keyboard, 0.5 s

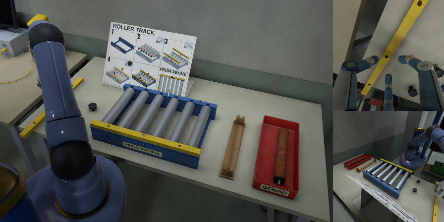R -474 780 1004, 0 100 0, 94 0 -34, 52, tips 0 -34 146, 29 17 146, -29 17 146. Base. Camera 841, 1 65 76, 100 -2 0

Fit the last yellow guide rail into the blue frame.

> f6 k1
